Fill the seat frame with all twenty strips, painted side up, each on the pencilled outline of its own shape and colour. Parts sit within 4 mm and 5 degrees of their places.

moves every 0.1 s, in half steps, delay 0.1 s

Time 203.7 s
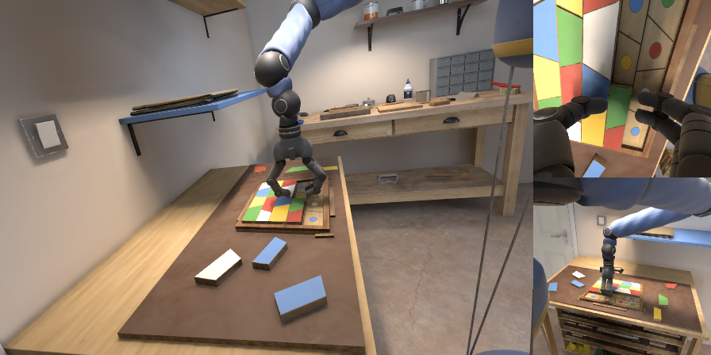C519 R513581444500600499600500496041t500467659i515531660m485531661e549445534

R552498595500440500500e580476569
R556498602500434500500
R560498604500432500500
R558496606500432500500
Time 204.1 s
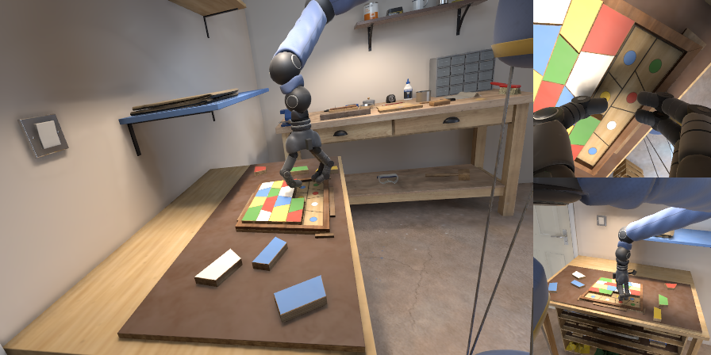C519 R524581465500600499590500543041t500467659i515531660m485531661e568441549

R560498606502430500500
R558498606502430500500
R558498606500432500500
R556502604500434500500
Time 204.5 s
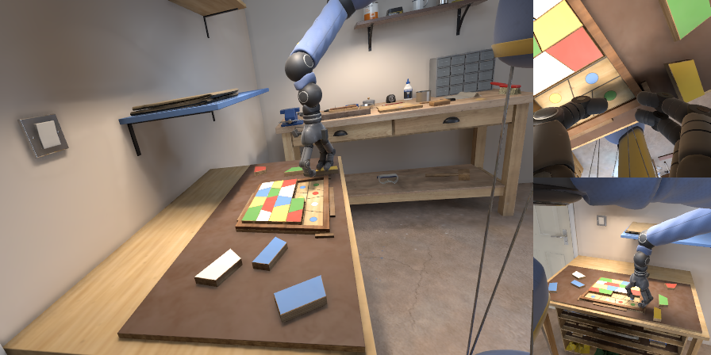C519 R538581492500600499553500585041t500467659i515531660m485531661e593437562

R554506597500436500500
R547510581502446500500
R536512562502458500500
R520510537500474500500
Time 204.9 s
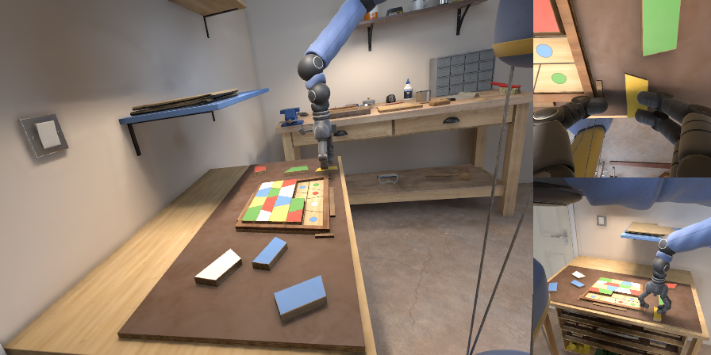C519 R546583507500600500521500598041t500467659i515531660m485531661e611435568

R511506517500488500500
R506502506
hold
hold
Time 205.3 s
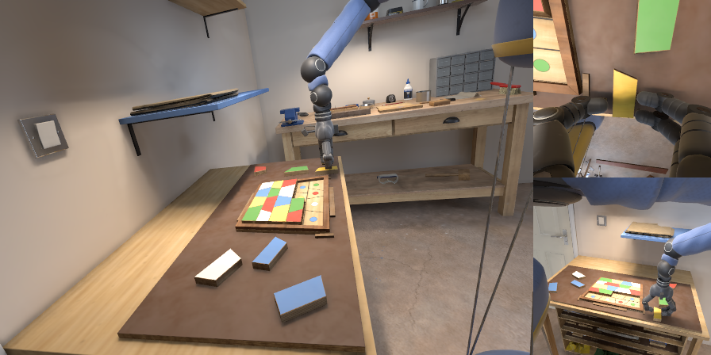C519 R548585510500600500516500599041t500467659i515531660m485531661e614435568

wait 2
R498502500500498500500
R494508504
R494514502
R500516500
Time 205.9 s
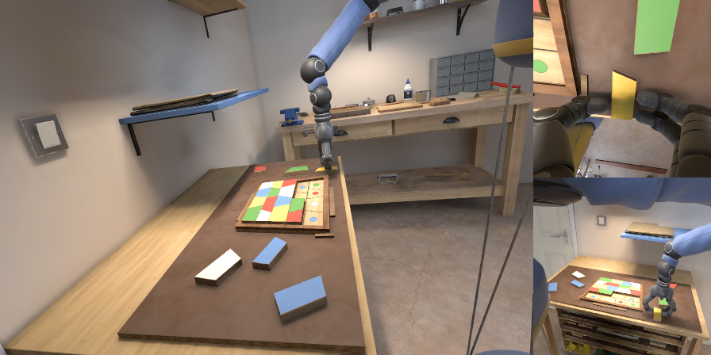C519 R546586510501600499515500599041t500467659i515531660m485531661e612435568

R502508498
R502500498
hold
hold
Rt500509500i500491500m500491500
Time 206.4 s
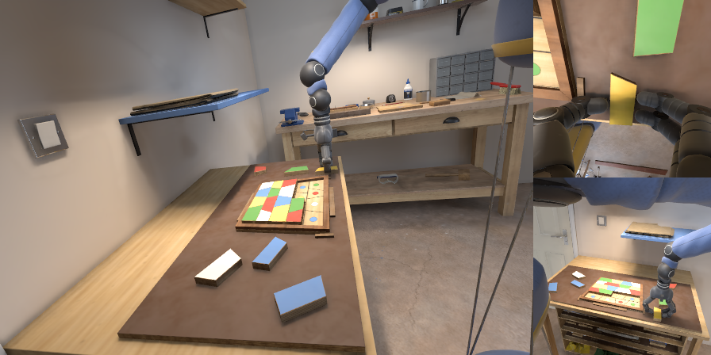C519 R546588510501600499515500599041t500467659i515531660m485531661e611436568

Rt500501499i500499499m500499499
Rt500503499i500498499m500497499
Rt500499499i500499499m500499499
Rt500502499i500496499m500496499
Rt500503499m500496499
Rt500502499
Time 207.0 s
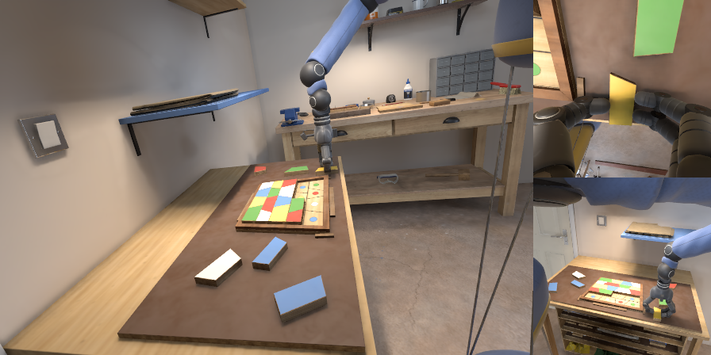C519 R546588510501600499515500599032t500471658i515526659m485526659e611436568

Rt500503499i500497500
hold
R502496498i500498500m500498500
R502492498
R502484498t500504498i500497499m500497499
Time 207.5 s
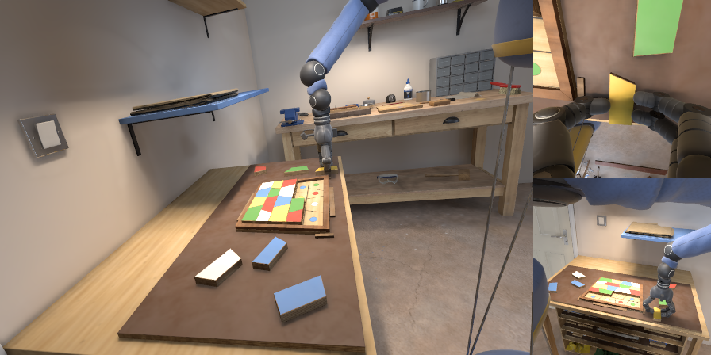C519 R546587510501600499515500599032t500471658i515526660m485526660e612435568

R502474496t500505498i500496499m500496499
R500466496500502500500i500495499m500495499
R495462488500510500500t500506498
R486462473500522500500t500507497i500494498m500494498
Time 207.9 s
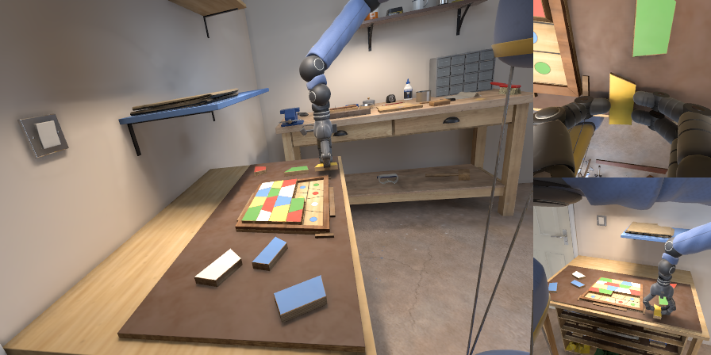C519 R546582509500600499518501598032t500471658i515525660m485525660e614434568

R475472450500540500500
R462484430500558500500e429502484
R455492419500568498500
R447494413502574500500
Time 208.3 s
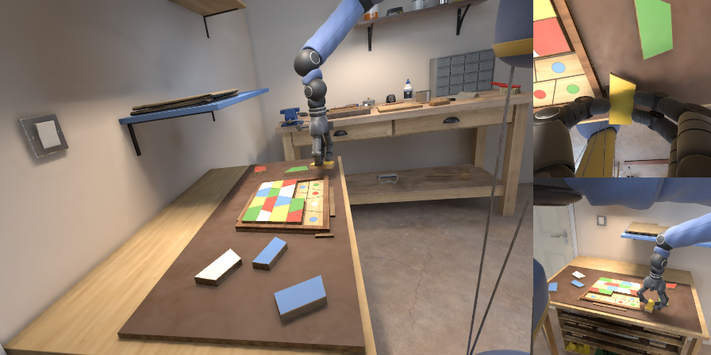C519 R538578497500600499553501585032t500471659i515525660m485525660e601435565

R449496411502574500500
R453496413500572500500
R453496413498574500500e410512457
R453496413500574500500e409512452
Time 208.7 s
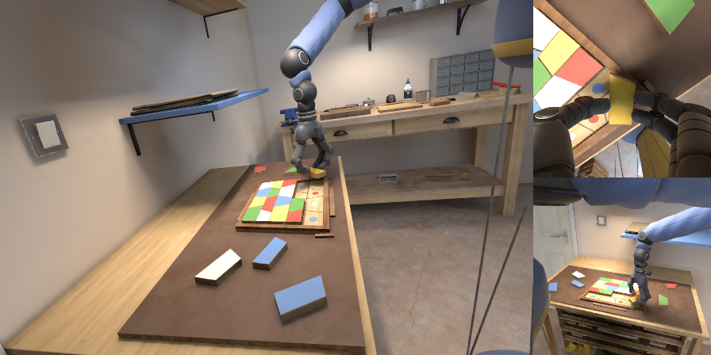C519 R526578476500600500593500538032t500471659i515525660m485525660e580438556

R453496415500572500500e415514451
R459498421500566500500e427516454
R464500434500556502500e440514458
R473502448500544502500e456514467
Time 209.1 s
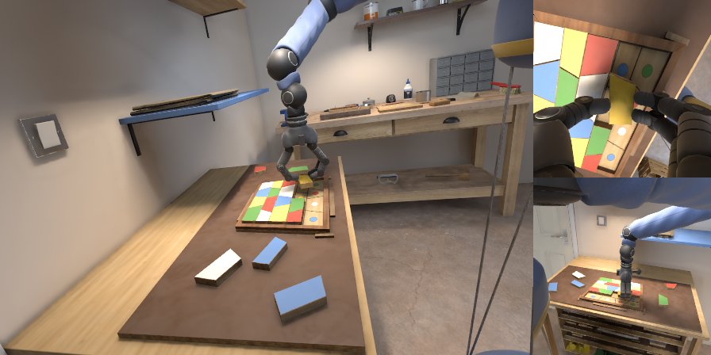C519 R518578462500600500600500497032t500471659i515525660m485525660e563440546

R482502463500530500500e471510480
R489500477500518500500e483508487
R495500488500510502500e494504496
R500500494
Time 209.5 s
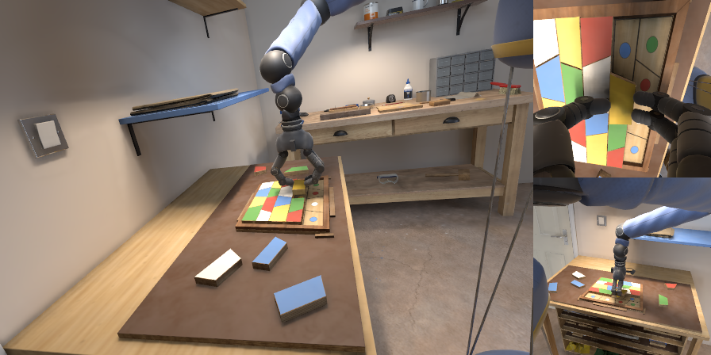C519 R514579456500600500598500481032t500471659i515525660m485525660e558442542

hold
R502496498500500500500
hold
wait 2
R500500498498502494500
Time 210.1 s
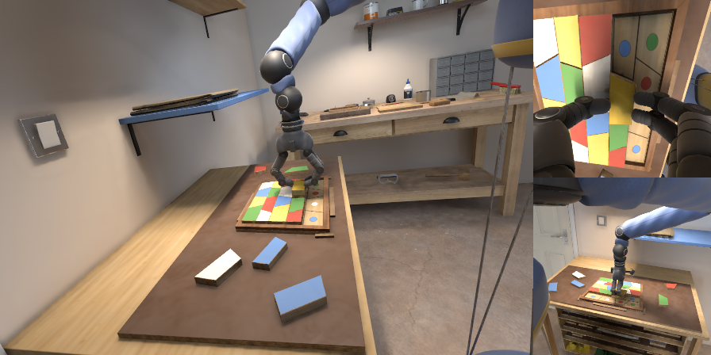C519 R514579456500600500598500480032t500471659i515525660m485525660e558442542

R500502498497502488500
R500506498
R500510498500500496500
R502508494
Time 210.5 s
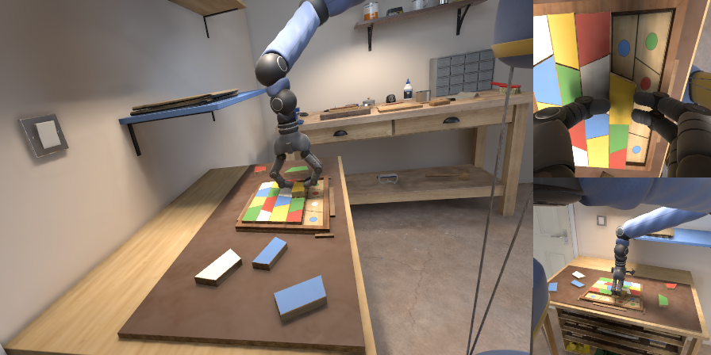C519 R514581456506600499598494479032t500471659i515525660m485525660e556443540

R498506492
R498508496
R500510498
R502508500
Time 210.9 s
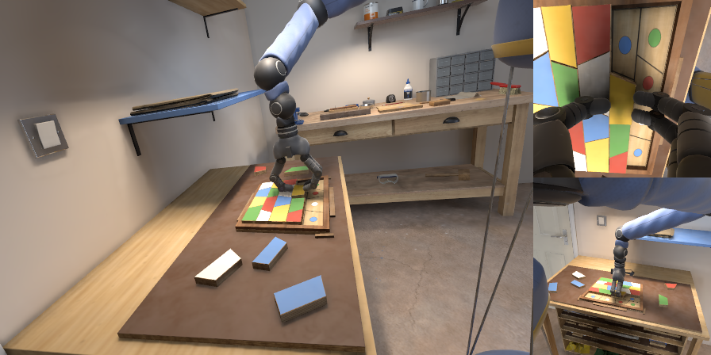C519 R514584455506600499598494480032t500471659i515525660m485525660e555444539

R502506498
hold
hold
R502500498t500505499i500495498m500495498
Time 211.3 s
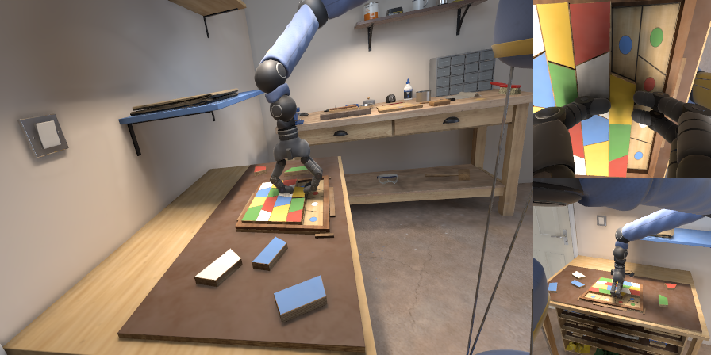C519 R514585456506600499598494480032t500472658i515526661m485526661e555445539

Rt500502499i500498499m500498499
Rt500499500i500501500m500501500
Rt500497500i500502500m500502500
Rt500496500i500504500m500504500
Rt500495501i500505500m500505500
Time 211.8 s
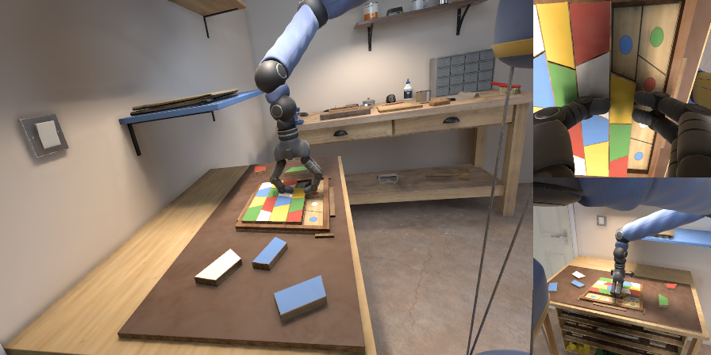C519 R514585456506600499598494479034t500471657i515527661m485527661e555445539

Rt500495501
Rt500495501i500502500m500502500
hold
hold
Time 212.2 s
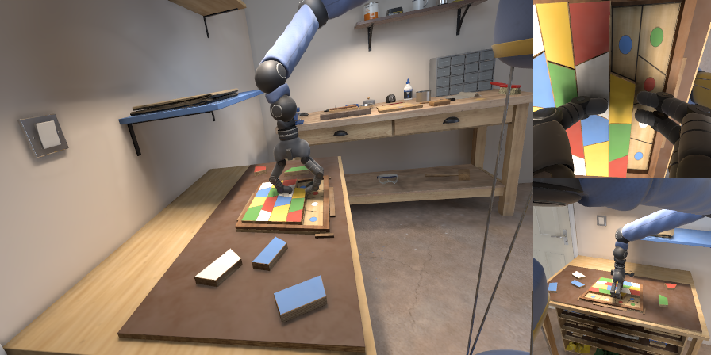C519 R514585455506600499598494479042t500466657i515531661m485531661e555445539

R502496498t500497502
R502490498
R502482498
R500476492t500501500
R497474484500502500500t500503500
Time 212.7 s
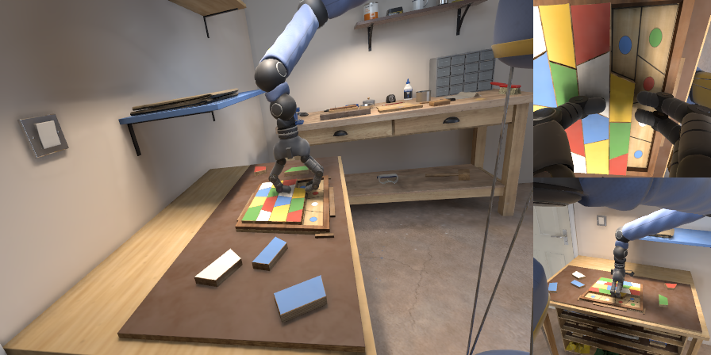C519 R514583455506600499598494479045t500464659i515531661m485531661e555444539

R488480459500506500500
R480490435502510500500e450502457
R470496406502512502500i500500499m500500499e430506434
R461498389502514502500
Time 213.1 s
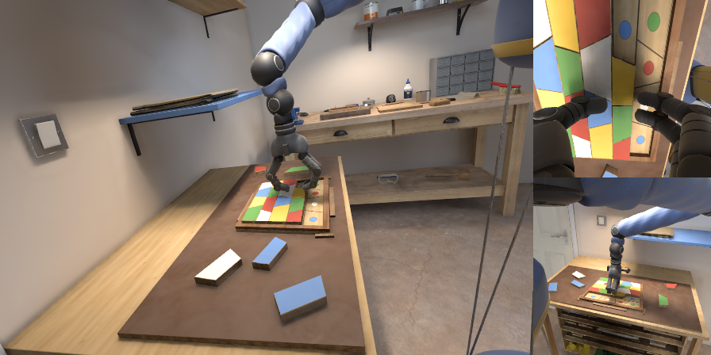C519 R509580442505600499596495473042t500467659i515531661m485531661e545444530

R461498379502516504500
R461496375502518504500
R459496375502518504500e430518404
R457496375502516506500e432516396
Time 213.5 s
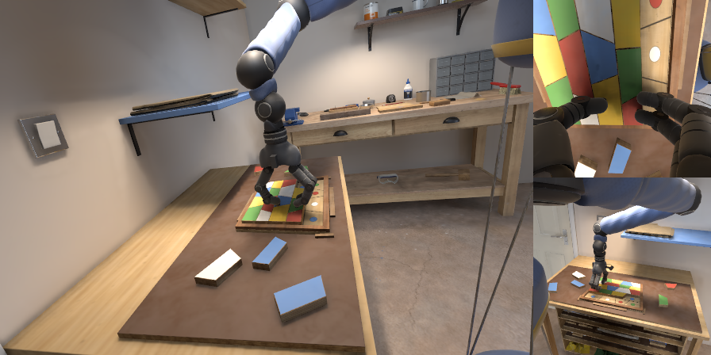C519 R501580420503600499593497462042t500467659i515531660m485531660e529448510

R459500377502516506500e440518396
R463506382500516504500e448522397
R468512402500514502500
R477512424500510502500
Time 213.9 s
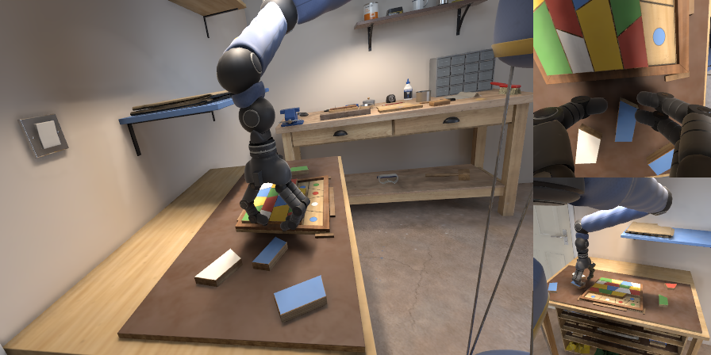C519 R492581394501600500587499452042t500467659i515531660m485531660e517452487

R487510453500506502500
R495508478
R500504494
hold
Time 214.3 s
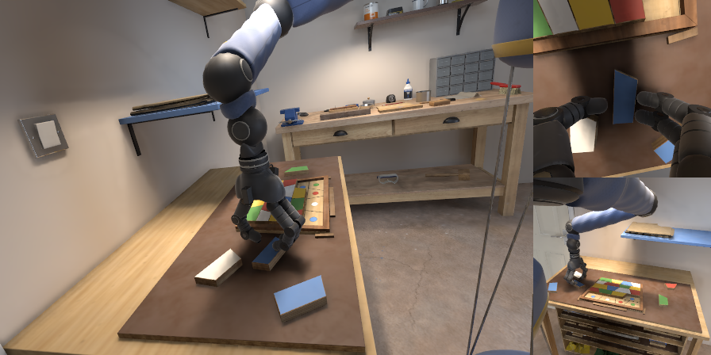C519 R489584386500600500586500448042t500467659i515531660m485531660e515455481

hold
hold
hold
R504504494
R506510492
